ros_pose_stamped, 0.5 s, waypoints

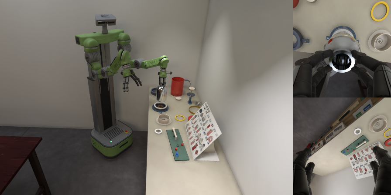R 638 -226 432, 41 -2 -91, 0 100 -2, 126, tips 18 -74 147, 18 74 147, -18 74 147, -18 -74 147. L 577 242 275, -1 1 -100, 72 -69 -1, 36, tips 19 25 146, 18 -27 146, -18 -27 146, -18 26 146. Base. Camera 1579 -1144 1086, -57 66 -49, 75 67 2
right_pose: {position: {x: 0.6381, y: -0.2261, z: 0.4322}, orientation: {x: 0.000, y: 0.978, z: -0.010, w: 0.209}}
right_gripper: {position: 0.1261}
right_thumb: {thumb_x: 0.0184, thumb_y: -0.0738, thumb_z: 0.1467}
right_index: {index_x: 0.0184, index_y: 0.0737, index_z: 0.1467}
right_middle: {middle_x: -0.0184, middle_y: 0.0737, middle_z: 0.1467}
right_ring: {ring_x: -0.0184, ring_y: -0.0737, ring_z: 0.1467}
left_pose: {position: {x: 0.5770, y: 0.2420, z: 0.2750}, orientation: {x: -0.920, y: -0.392, z: 0.001, w: 0.006}}
left_gripper: {position: 0.0359}
left_thumb: {thumb_x: 0.0187, thumb_y: 0.0250, thumb_z: 0.1462}
left_index: {index_x: 0.0184, index_y: -0.0269, index_z: 0.1459}
left_middle: {middle_x: -0.0184, middle_y: -0.0273, middle_z: 0.1461}
left_ring: {ring_x: -0.0184, ring_y: 0.0262, ring_z: 0.1457}
base: {forward: 0.0000, left: 0.0000, turn_left: 0.000}

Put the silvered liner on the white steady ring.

right_pose: {position: {x: 0.6368, y: -0.2260, z: 0.4329}, orientation: {x: 0.000, y: 0.978, z: -0.010, w: 0.210}}
left_pose: {position: {x: 0.5765, y: 0.2395, z: 0.2377}, orientation: {x: -0.920, y: -0.392, z: 0.000, w: 0.005}}
left_gripper: {position: 0.0209}
left_thumb: {thumb_x: 0.0173, thumb_y: -0.0023, thumb_z: 0.1350}
left_index: {index_x: 0.0204, index_y: 0.0121, index_z: 0.1270}
left_middle: {middle_x: -0.0164, middle_y: 0.0126, middle_z: 0.1262}
left_ring: {ring_x: -0.0164, ring_y: -0.0108, ring_z: 0.1286}
base: {forward: 0.0001, left: -0.0001, turn_left: 0.000}
